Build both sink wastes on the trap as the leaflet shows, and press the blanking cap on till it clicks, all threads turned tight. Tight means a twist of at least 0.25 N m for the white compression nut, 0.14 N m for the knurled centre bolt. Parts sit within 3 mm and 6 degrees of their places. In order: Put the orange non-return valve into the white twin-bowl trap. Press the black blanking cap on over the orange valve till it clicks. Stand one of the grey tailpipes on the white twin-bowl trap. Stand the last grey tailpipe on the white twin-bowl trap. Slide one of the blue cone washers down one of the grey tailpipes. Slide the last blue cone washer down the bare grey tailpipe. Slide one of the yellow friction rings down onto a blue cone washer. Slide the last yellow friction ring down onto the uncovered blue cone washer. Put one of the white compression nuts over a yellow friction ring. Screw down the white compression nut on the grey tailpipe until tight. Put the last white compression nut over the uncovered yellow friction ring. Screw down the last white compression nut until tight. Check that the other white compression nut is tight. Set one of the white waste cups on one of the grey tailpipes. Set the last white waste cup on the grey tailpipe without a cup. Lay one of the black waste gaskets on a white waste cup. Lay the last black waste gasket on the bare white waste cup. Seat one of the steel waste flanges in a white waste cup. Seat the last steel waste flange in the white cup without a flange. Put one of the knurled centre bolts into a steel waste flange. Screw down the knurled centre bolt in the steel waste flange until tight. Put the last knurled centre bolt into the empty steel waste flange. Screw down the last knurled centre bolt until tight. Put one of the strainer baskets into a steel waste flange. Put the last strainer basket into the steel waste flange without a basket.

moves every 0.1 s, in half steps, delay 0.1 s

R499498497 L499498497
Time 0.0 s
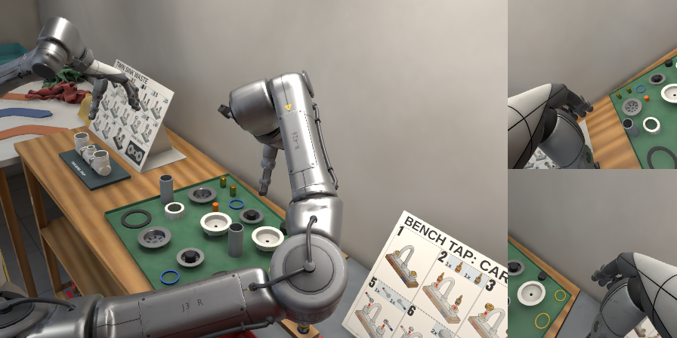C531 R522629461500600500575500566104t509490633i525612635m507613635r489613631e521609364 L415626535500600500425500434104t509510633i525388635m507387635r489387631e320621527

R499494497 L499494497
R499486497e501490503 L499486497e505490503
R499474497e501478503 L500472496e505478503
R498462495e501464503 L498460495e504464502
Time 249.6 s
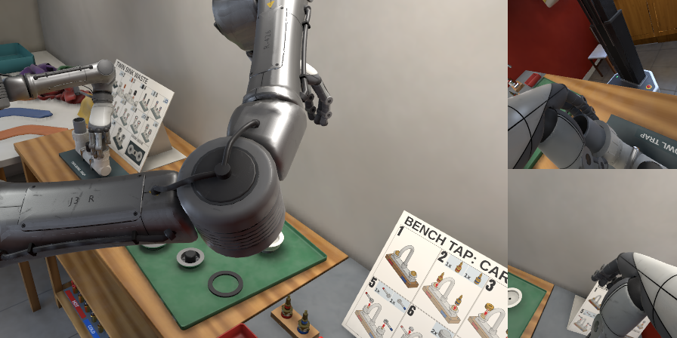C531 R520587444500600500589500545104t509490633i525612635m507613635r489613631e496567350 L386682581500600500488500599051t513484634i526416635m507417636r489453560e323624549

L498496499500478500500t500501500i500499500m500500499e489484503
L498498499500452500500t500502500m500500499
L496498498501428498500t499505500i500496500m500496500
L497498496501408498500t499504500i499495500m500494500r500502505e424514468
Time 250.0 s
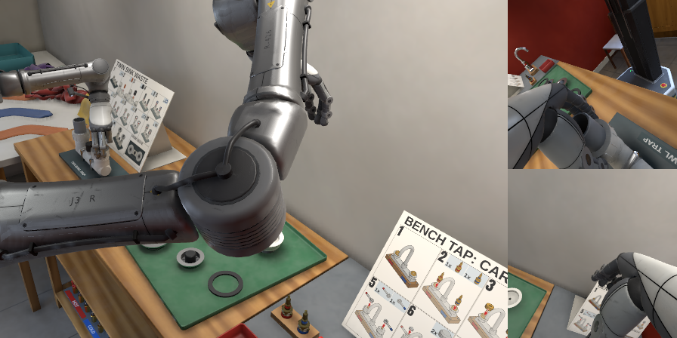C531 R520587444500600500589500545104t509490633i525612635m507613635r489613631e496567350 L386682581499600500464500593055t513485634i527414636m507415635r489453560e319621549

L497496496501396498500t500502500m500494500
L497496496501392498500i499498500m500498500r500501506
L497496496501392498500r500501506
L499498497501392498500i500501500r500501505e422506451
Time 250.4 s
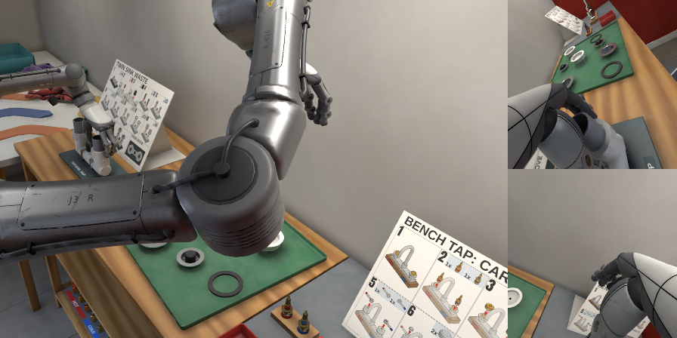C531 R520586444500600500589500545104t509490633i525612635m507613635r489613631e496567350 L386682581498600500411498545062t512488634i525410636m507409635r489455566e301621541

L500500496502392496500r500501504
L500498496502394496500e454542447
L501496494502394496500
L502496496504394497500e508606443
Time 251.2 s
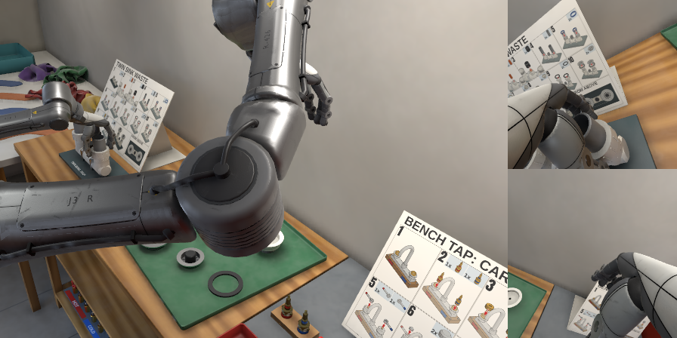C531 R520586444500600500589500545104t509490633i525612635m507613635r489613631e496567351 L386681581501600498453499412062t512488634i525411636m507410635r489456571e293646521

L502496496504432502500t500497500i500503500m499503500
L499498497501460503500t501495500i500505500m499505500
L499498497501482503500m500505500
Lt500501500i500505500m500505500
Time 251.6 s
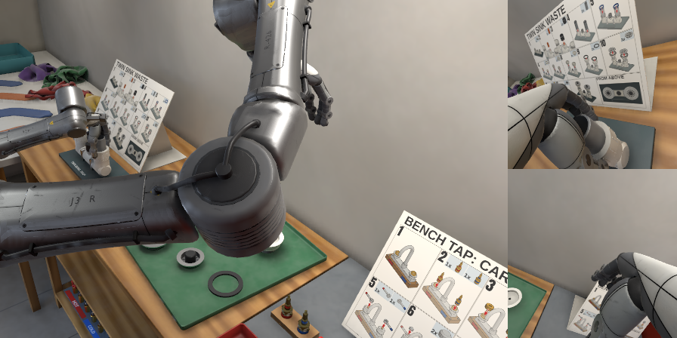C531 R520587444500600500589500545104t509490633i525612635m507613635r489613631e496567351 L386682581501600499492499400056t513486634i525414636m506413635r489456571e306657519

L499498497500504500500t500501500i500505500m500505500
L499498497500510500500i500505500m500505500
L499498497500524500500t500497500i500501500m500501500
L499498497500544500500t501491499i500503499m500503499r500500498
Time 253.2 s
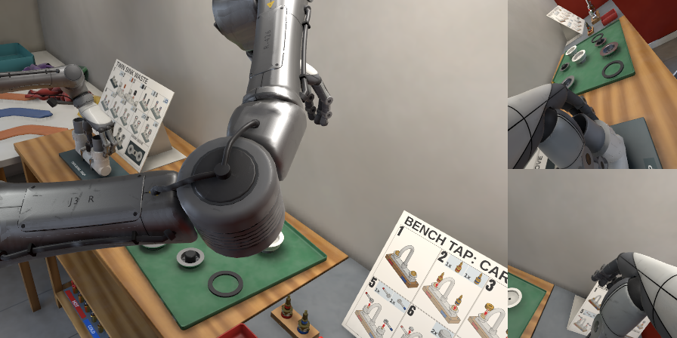C531 R520587444500600500589500545104t509490633i525612635m507613635r489613631e496567351 L386682581500600501420499560049t513483634i525418636m507418635r489455561e300619542

L500496500499604502500t500487498
L500496500501594503500t499487498
L500494500501572503500t499487498e570494522
L498494499499536502500t499487498
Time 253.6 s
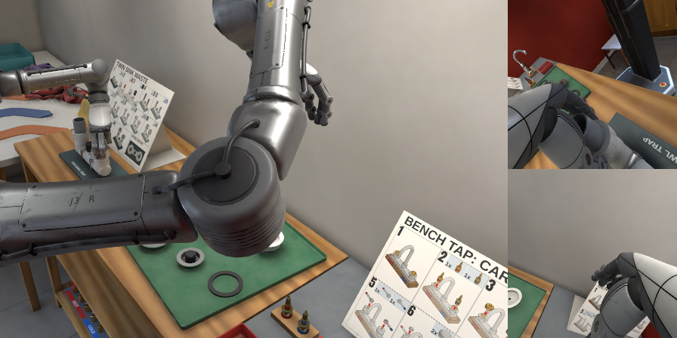C531 R520587444500600500589500545104t509490633i525612635m507613635r489613631e496567351 L386682581500600500478500598049t513483634i526418636m507418635r489453560e319620549

Lt499487498
Lt499487498
Lt499487498
L500496500t499493499i500506499m500505499
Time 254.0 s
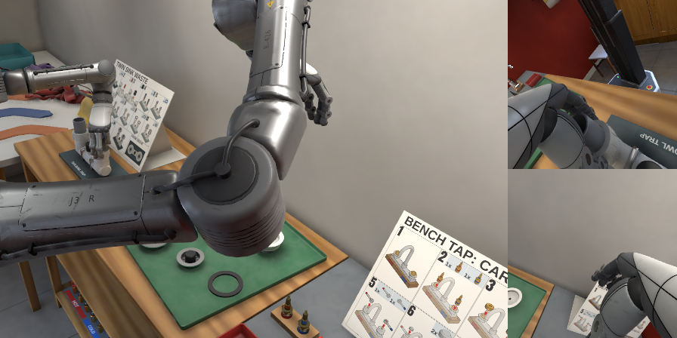C531 R520586444500600500589500545104t509490633i525612635m507613635r489613631e496567350 L386682581500600499488500599049t513483634i525418636m507418635r489453560e323619550

Lt500499500i500501500m500501500e507490504
L500496500502498501500t500501500i500499500m500499500
L498496499502492501500e498484504
L499496497500478500500t500501500i499500500m500500499e489480503
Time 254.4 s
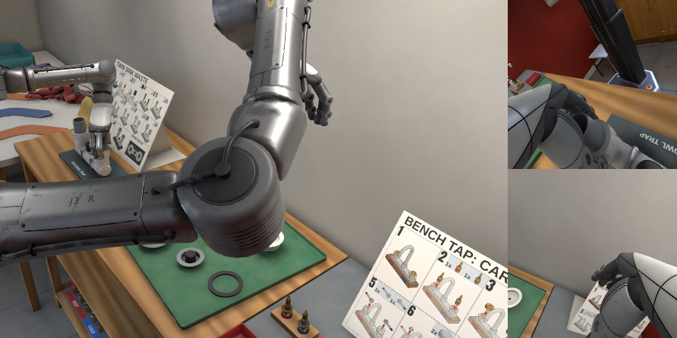C531 R520587444500600500589500545104t509490633i525612635m507613635r489613631e496567350 L386682581499600500486500599052t513484634i526415636m507416636r489453560e323618551

L499496497501452498500t500502500i499500500m500499500
L497498496501428498500t499505500i500496500m500496500e442500482
L496496498501408498500i500494500m500494500r500502505
L496496498501396498500t500502500i500495499m500496500r500503507
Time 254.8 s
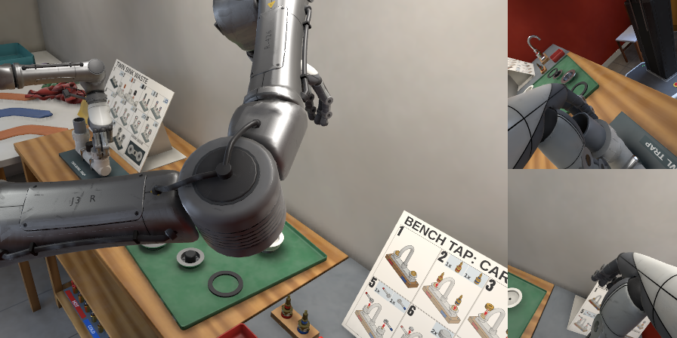C531 R520587444500600500589500545104t509490633i525612635m507613635r489613631e496567350 L386682581499600500450499587058t512487634i526413636m507413636r489453560e315614550

L497496496501392498500i500498500r500503507
L497498496499394497500i500501500r500501506
L499498497502400496500m500501500
L499498497502406496500r500500503
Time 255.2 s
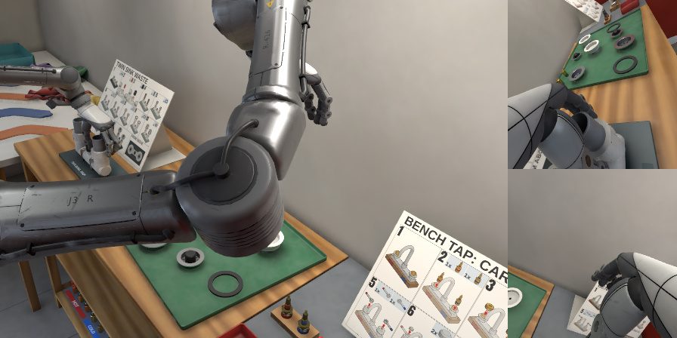C531 R520586444500600500589500545104t509490633i525612635m507613635r489613631e496567350 L386682581498600499404498528062t512488634i526410636m507410635r489456569e297608543

L501496494502412496500e455496471
L502496492502414496500e455574453
L501496494502408496500e470628442
L499498497504400497500
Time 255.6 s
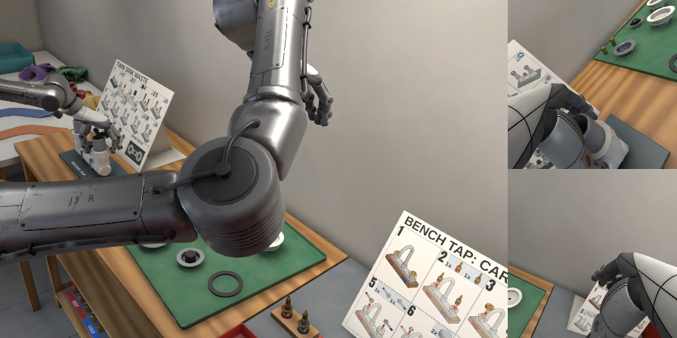C531 R520587444500600500589500545104t509490633i525612635m507613635r489613631e496567350 L386682581499600498406498465061t512488634i526411636m507411635r489456571e287608536

L500496500503394499500
L501496498503392499500
L502496496503400499500
L502496496504414502500
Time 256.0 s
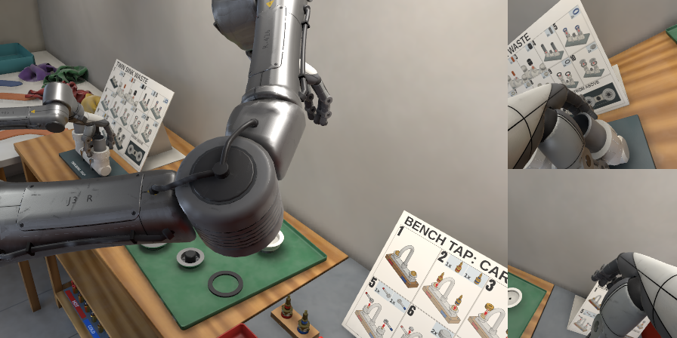C531 R520586444500600500589500545104t509490633i525612635m507613635r489613631e496567351 L386682581501600498456499410061t512488634i526411636m507411635r489456571e289635527

L501498498504440502500t501496500i500503500m500504500
L499498497502466501500t501495500i500505500m500505500
L497498496499484502500m500505500
L497496496501496503500t500501500i500505500m500505500
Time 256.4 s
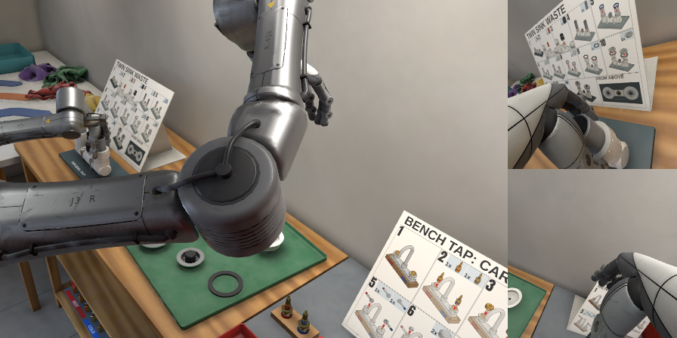C531 R520587444500600500589500545104t509490633i525612635m507613635r489613631e496567351 L386682581501600500492500400055t513485634i526414636m507415636r489456571e300647525

L499498497502506501500i500505500m500505500
L499498497500512500500i500502500m500500499
L499498497500528500500t501491499i500503499m500503498r500500499
L500496496500548500500t501483498i499507499m500507498r500500497
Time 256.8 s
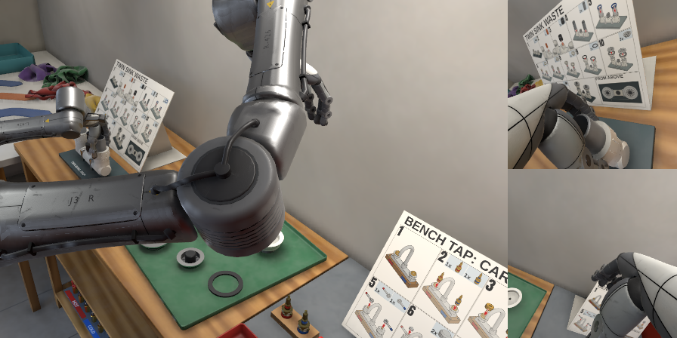C531 R520587444500600500589500545104t509490633i525612635m507613635r489613631e496567351 L386682581500600499487500401054t512487634i526417636m507417635r489456571e300647525

L499496497500572500500t502478497i499510498m500510498
L496496498500592500500t501480497r500500497e437410516
L496496498501604498500t501479497i499510499m500511498r500500497
L496498498499608497500t501479497r500500497
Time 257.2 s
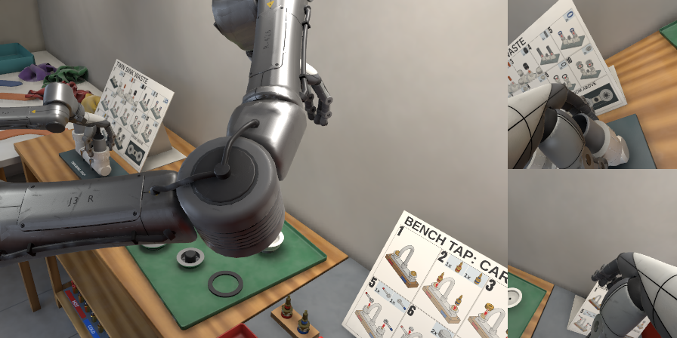C531 R520586444500600500589500545104t509490633i525612635m507613635r489613631e496567350 L386682581499600500436499423049t513483634i526418635m507417635r489456568e289635527

L496498498499602497500t501479497r500500497
L498498499498592499500t501480496i499511498r500499497e526366560
L497498501498584499500t501480496r500499497
L496498503498586499500t501480496r500499497
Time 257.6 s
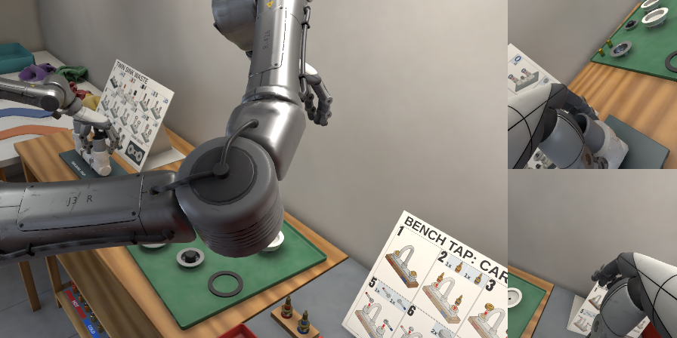C531 R520587444500600500589500545104t509490633i525612635m507613635r489613631e496567350 L386682581499600500401499484049t513483634i526419636m507418635r489456564e287606537

L496496503500592500500t501479496i499510498
L497496501498598499500t501480497r500499498
L499496502498604499500t501480497
L500496500499608502500t501480497i498511498r499498499
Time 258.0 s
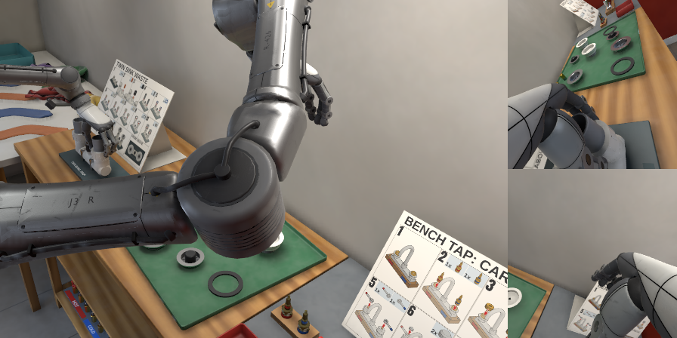C531 R520586444500600500589500545104t509490633i525612635m507613635r489613631e496567351 L386682581500600500413500548049t513483634i526418635m507417635r489455561e297608543

L500496500501610503500t500481497
L500496500501602503500t500481497m500513497
L500496500499590502500t500481497
L500496500499560502500t500481497
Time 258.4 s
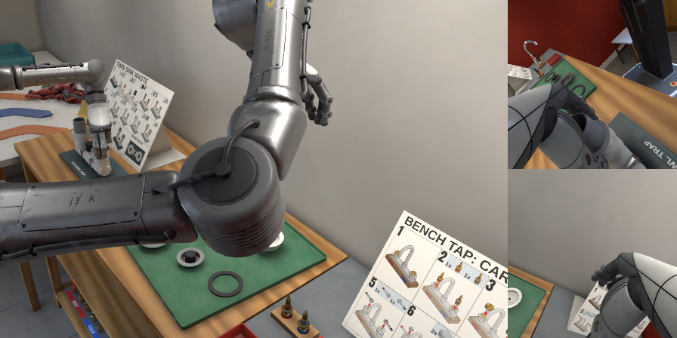C531 R520587444500600500589500545104t509490633i525612635m507613635r489613631e496567351 L386682581500600500469500595049t513482634i526418635m507417635r488453560e316616549

L500496500501528503500t500481497
Lt500481497
Lt500481497
L499498497500500500500t500481497
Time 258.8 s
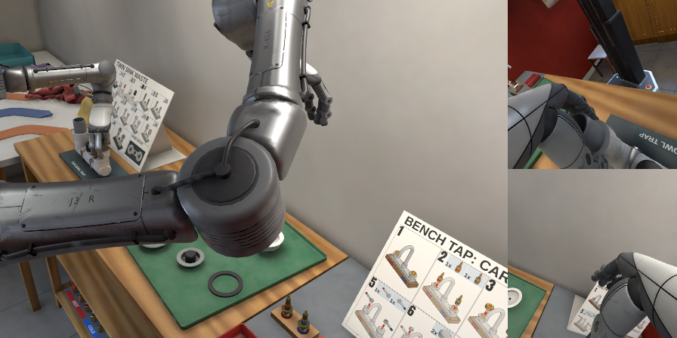C531 R520586444500600500589500545104t509490633i525612635m507613635r489613631e496567350 L386682581500600500488500599049t513482634i526418635m507417635r488453560e323617551

Lt500481497
Lt500481496
Lt500480496
Lt500480497
Lt500480497
Lt500481497
L499498497t500480497
Lt500480496
Lt500488498i499507499m500507498
L500496500500498500500t500498500i500501500m500501500
L500496500500496500500t500501500i500499500m500499500
L500496500502492501500
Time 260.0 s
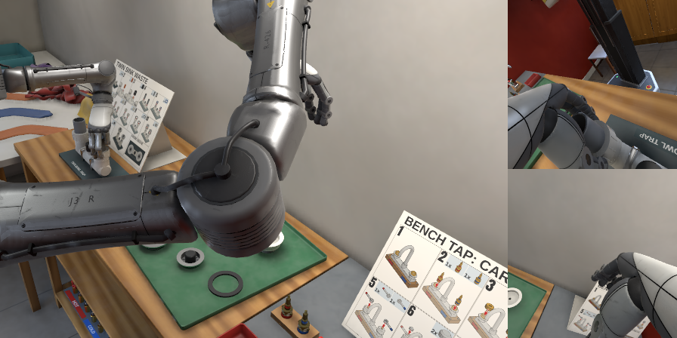C531 R520587444500600500589500545104t509490633i525612635m507613635r489613631e496567350 L386682581500600500488500599050t513483634i526417635m507416635r488453560e323617551

L501496498502480501500t500501500i499500500m500500499
L499496497500456500500t500501500i499500500m500500499
L498498499501436498500t499504500i500497500m500497500
L496498498501426498500i500495500m500495501r500502504
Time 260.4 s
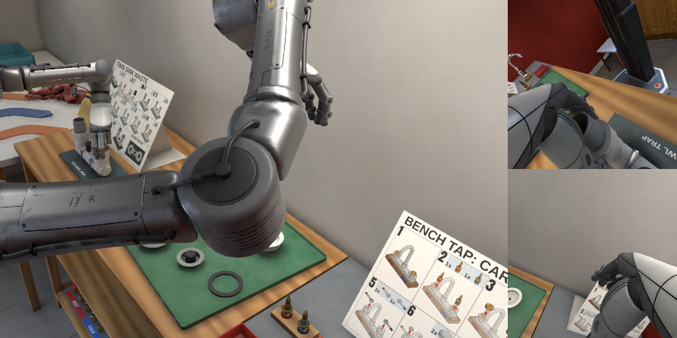C531 R520587444500600500589500545104t509490633i525612635m507613635r489613631e496567350 L386682581499600500472500596054t513485634i526415636m507414635r488453560e319616550

L497498496501422498500i500495500r500501505
L497496496499422497500t500501500i499498500m500498500r500501506
L498496495499422497500r501501506e434476475
L497498496501422498500i500501500r501501505
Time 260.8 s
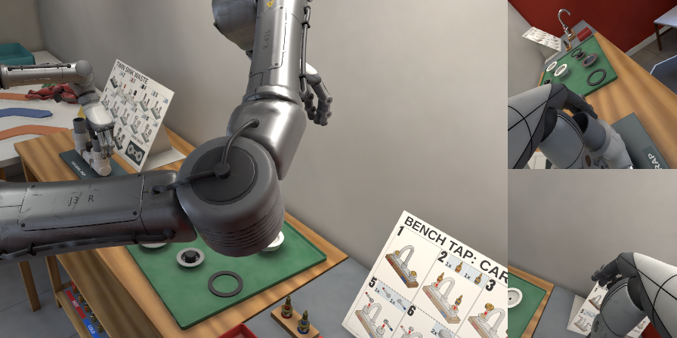C531 R520586444500600500589500545104t509490633i525612635m507613635r489613631e496567350 L386682581499600500426499567062t512488634i526410636m507410636r488454565e305613546

L497498496501424498500r501502504
L499498497501426498500r500501502e453458481
L499498497501436498500t500497500i500502500m499503500
L500498496501460498500t501495500i500505500m499505500r500500501
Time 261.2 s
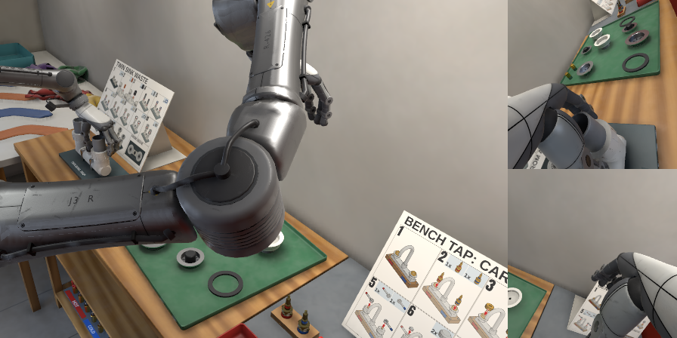C531 R520587444500600500589500545104t509490633i525612635m507613635r489613631e496567350 L386682581499600499402499518062t512488634i526411636m507410636r490457571e293605542

L499498493501482498500m500505500
L500498496501494498500t501496500i500505500m500505500
L499498497501502498500t500501500i500505500m500505500
L497498496500510500500i500506500m500506500
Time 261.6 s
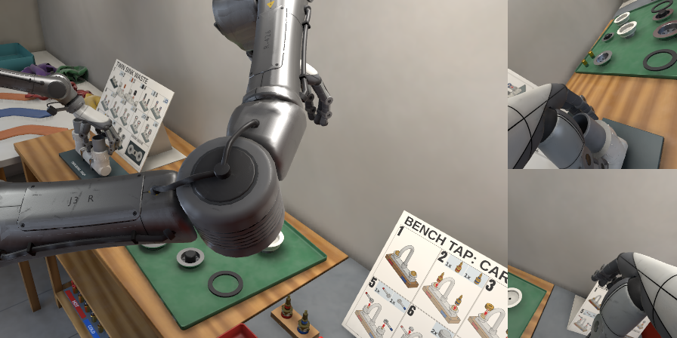C531 R520587444500600500589500545104t509490633i525612635m507613635r489613631e496567350 L386682581499600499400499499053t513485634i526416636m507415636r490457572e291601540

L497498496500522500500t500499500i500501500m500501500
L496498498500542500500t500492499i499504499m500503498r500500499
L496498498500560500500t501484498i499507498m500507497r500500497
L497496496500572500500t501479497i499512498m500510497
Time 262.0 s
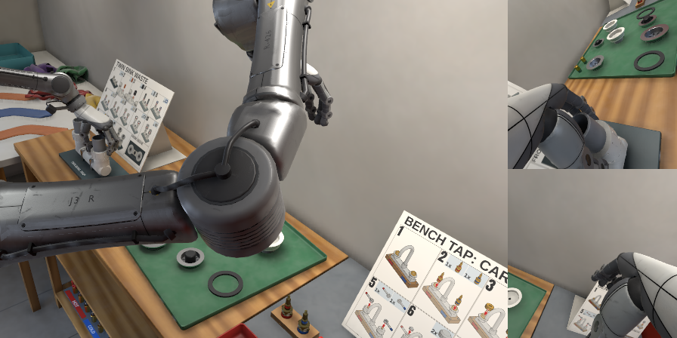C531 R520587444500600500589500545104t509490633i525612635m507613635r489613631e496567350 L386682581500600500401500515051t513484634i526417636m507417636r490457571e293604541

L499496497500578500500t501481497m500510498r500500497
L499496497499580502500t501481497i499513498m500511497r500500497
L497496496499580502500t501482497r500500497
L497496496499580502500t501482497r500500497
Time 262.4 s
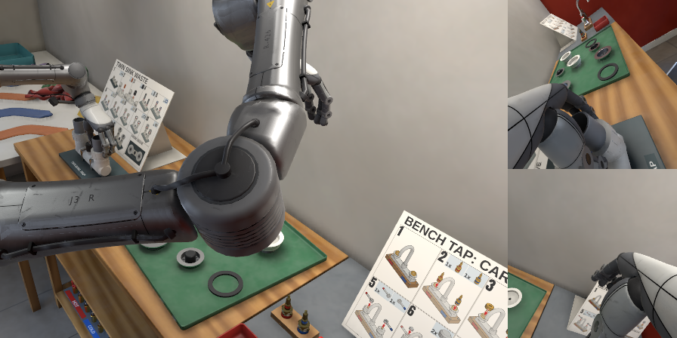C531 R520587444500600500589500545104t509490633i525612635m507613635r489613631e496567350 L386682581500600500424500565048t513482634i526417635m507418635r490456568e304612546

L496496498502582501500t501481497r500500497
L496496498502582501500t501481497r500499497
L496494498501568503500t500482497r500499497
L496494498499538502500t500482497
